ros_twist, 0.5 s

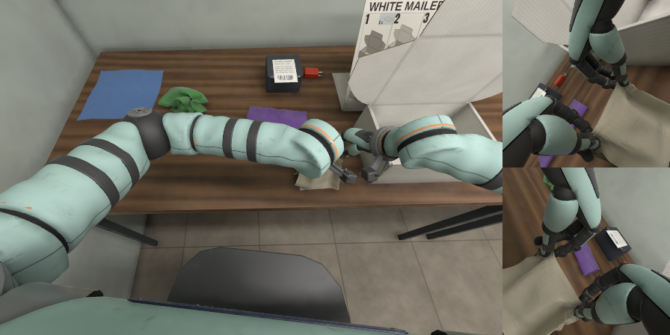R 426 -188 106, -1 0 -100, 89 45 -1, 0, tips 13 43 103, 17 53 104, 2 45 104. L 413 -100 106, 0 1 -100, -97 23 0, 0, tips 16 -42 104, 17 -53 105, 4 -33 99. Base. Head 6 54. Camera 131 5 565, 47 6 -88, 10 -100 -1

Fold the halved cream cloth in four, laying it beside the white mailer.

right_twist: {linear: {x: 0.062, y: 0.006, z: -0.060}, angular: {x: 0.00, y: 0.00, z: 0.00}}
right_gripper: {position: 0.000}
right_thumb: {thumb_x: 0.000, thumb_y: 0.000, thumb_z: 0.000}
right_index: {index_x: 0.000, index_y: 0.000, index_z: 0.000}
right_middle: {middle_x: 0.000, middle_y: 0.000, middle_z: 0.000}
left_twist: {linear: {x: 0.063, y: 0.008, z: -0.060}, angular: {x: 0.00, y: 0.00, z: 0.00}}
left_gripper: {position: 0.000}
left_thumb: {thumb_x: 0.000, thumb_y: 0.000, thumb_z: 0.000}
left_index: {index_x: 0.000, index_y: 0.000, index_z: 0.000}
left_middle: {middle_x: 0.000, middle_y: 0.000, middle_z: 0.000}
cmd_vel: {linear: {x: 0.000, y: 0.000}, angular: {z: 0.000}}
head: {pan: 0.00, tilt: 0.00}
